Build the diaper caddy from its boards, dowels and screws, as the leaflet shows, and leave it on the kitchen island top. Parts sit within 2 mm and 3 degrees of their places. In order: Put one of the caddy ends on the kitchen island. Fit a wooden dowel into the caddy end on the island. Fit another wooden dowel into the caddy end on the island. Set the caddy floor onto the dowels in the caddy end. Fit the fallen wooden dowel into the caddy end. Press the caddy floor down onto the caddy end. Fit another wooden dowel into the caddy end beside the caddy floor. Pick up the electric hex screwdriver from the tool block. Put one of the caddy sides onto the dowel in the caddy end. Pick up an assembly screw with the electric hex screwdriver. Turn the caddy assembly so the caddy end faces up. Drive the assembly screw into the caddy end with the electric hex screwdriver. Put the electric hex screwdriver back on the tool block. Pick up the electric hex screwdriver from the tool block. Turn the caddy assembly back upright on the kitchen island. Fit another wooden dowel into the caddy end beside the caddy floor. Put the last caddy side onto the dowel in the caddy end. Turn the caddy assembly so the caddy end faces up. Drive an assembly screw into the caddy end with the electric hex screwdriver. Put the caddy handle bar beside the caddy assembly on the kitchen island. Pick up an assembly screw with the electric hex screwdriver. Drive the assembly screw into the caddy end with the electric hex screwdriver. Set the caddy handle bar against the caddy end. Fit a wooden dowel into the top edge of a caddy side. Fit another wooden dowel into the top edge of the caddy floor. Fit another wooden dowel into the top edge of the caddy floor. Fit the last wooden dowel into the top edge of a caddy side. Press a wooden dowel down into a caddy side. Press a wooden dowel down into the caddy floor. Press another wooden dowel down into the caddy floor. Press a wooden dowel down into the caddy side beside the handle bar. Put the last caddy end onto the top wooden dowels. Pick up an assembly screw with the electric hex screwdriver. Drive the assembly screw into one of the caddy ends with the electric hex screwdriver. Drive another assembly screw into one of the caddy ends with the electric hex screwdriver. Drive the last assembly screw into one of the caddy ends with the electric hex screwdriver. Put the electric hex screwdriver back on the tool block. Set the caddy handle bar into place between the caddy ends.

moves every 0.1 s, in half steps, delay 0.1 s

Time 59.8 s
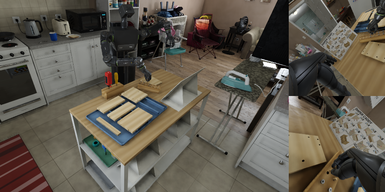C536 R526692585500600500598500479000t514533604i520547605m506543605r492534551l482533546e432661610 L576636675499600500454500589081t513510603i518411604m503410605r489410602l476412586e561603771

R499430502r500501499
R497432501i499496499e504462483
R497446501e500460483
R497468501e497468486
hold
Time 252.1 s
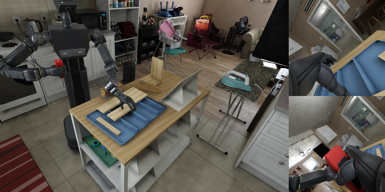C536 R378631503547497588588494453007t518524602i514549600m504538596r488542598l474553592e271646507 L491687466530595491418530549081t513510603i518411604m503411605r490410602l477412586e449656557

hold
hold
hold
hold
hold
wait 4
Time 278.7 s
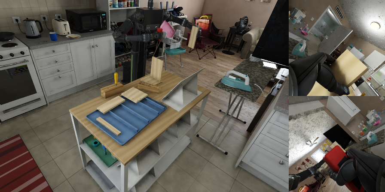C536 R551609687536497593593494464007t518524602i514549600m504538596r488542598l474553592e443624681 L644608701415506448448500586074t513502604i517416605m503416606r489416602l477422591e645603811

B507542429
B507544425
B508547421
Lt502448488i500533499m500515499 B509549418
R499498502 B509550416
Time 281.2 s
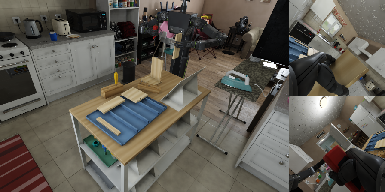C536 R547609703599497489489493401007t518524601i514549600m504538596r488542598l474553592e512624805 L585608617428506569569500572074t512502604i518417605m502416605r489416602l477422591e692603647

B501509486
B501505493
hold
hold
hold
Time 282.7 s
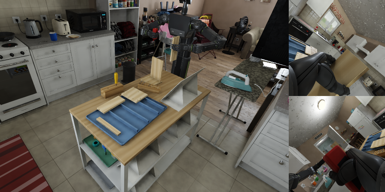C536 R547618703599497485485493401007t518524601i514549600m504538596r488542598l474553592e516634806 L582618616431506572572500569074t514503604i518417605m503416605r489417602l477422591e690613643

R502548504e498550499 L502548504e498552499
R502550504e498550499 L502548504e498554499
R501548503e497550498 L501546503t501448488r501509501e498552499
R501538503e494546498 L502538501e499548497
hold
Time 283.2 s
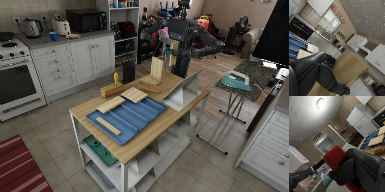C536 R547630703599497485485493401007t518524601i514549600m504538596r488542598l474553592e515645806 L582629616431506572572500570074t514502604i518417605m503416605r489417602l477422591e691624643

hold
L502498504
hold
hold
hold
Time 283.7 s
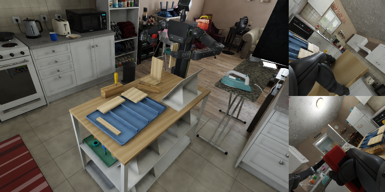C536 R547631703599497485485493401007t518524601i514549600m504538596r488542598l474553592e515646806 L583630616431506572572500570074t513502604i518417605m503416605r489416602l477422591e691625643

R494520488511504495500 L495514489500492493500
R487544474524510490500 L486530478501484484500e490512498
R476576454540516481500 L465548466501468474500e483512493
R471596441553520476500 L446558462498454472500
R465608432560524473500 L433560466491444482500
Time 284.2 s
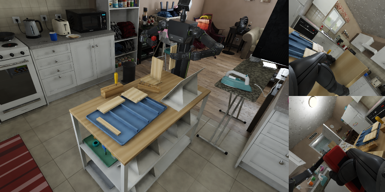C536 R545639698598492479480509402007t518524601i514549600m504538596r488542598l474553592e514647803 L579637611424513564563492577074t513502604i518417605m503416605r489416602l477422591e688626642

R465608432561524472500 L429554480484444499500
R471592443552522478500 L441542493483462515500
R478572458543518484500 L462534498486482524500
R484558467535514488500 L482536495489494526500e457654558
R484552470532512488500 L494538488489498526500e446660575
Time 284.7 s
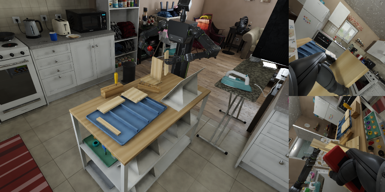C536 R538659684591486461472549417007t518524601i514549600m504538596r488542598l474553592e512648795 L565647607409515539540501592074t513502604i518417605m503416605r489416602l477422591e681640644

R481562460537514485500 L493544483493510524500e417644574
R473580447546520479500 L482550480494532523500e383608550
R469592440552522478500 L476552493500546514500
R471590441552522478500 L474550509505550503500
R476576450544518482500e489490432 L481542524508542491500
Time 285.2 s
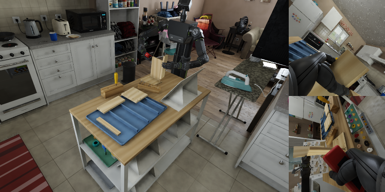C536 R532676673584487447474575440007t518524601i514549600m504538596r488542598l474554592e510648783 L562657604416503554554511583074t513502604i518417605m503416605r489416602l477422591e661660653

R483558461536514486500 L488536531510532485500
R488540475528510491500 L497528529507520486500
R491526484519508494500 L500520522504514488500
R495516489512506496500 L501510513
L500504507501504496500
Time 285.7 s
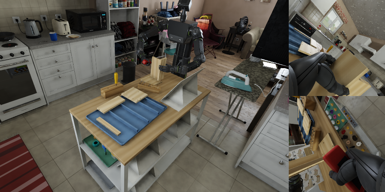C536 R528687666577491437478589460007t518524601i514549600m504538596r488542598l474554592e509647775 L560665609429506570570502571074t513502604i518417605m503416605r489416602l477422591e657658650

hold
hold
hold
hold
hold
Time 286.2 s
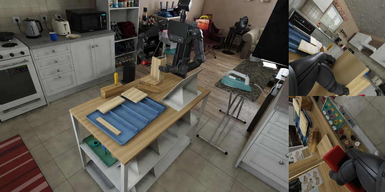C536 R528688665577492436478590462007t518524601i514549600m504538596r488542598l474554592e509647774 L560665610430506571571500570074t513502604i518417605m503416605r489416602l477422591e657658650

hold
hold
hold
hold
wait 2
L499498504
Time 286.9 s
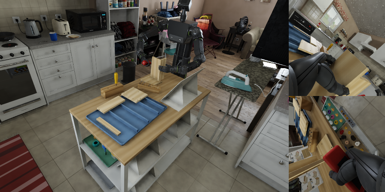C536 R528688665577492436478590462007t518524601i514549600m504538596r488542598l474554592e509647774 L560665610430506571571500570074t513502604i518417605m503416605r489416602l477422591e657658650

L498498506502500501500t503448489m500515500r502510501
L497498508
L497498508501500503500
L498498506501500503500
L498500506
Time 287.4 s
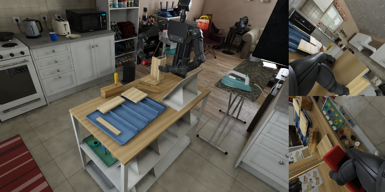C536 R528688665577492436478590462007t518524601i514549600m504538596r488542598l474553592e509647774 L559665610430505571571501570074t513503604i518417605m503416605r490416602l477422591e657658650

hold
L499498504
hold
hold
hold
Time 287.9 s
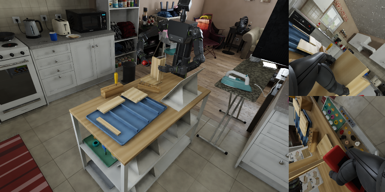C536 R528688665577492436478590462007t518524601i514549600m504538596r488542598l474554592e509647774 L559665611430504571571501570074t513503604i518417605m503416605r490416602l477422591e656659651

hold
hold
hold
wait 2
L501498503502498501500
L501500503
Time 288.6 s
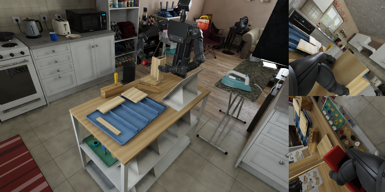C536 R528688665577492436478590462007t518524601i514549600m504538596r488542598l474553592e509647774 L559665611430504571571501570074t512503604i518417605m503416605r490416602l477422591e656659651

Lt505448489i499532499r500510501
L502500504
hold
L501500503
L502500501
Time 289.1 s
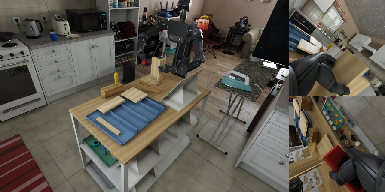C536 R528688665577492436478590462007t518524601i514549600m504538596r488542598l474553592e509647774 L558666611429504570570500571074t515503604i517417605m502416605r489417603l477422591e656659651

hold
L501500503
L501502503t501448488
L502504504
L502504504
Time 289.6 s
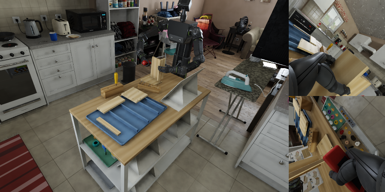C536 R528688665577492436478590462007t518524601i514549600m504538596r488542598l474553592e509647774 L558667611429504570570501571074t515503604i517417605m502416605r489417603l477422591e656659651

L502506504
L501510503t500448489r502509501
L502514501
L502514501
L502516501
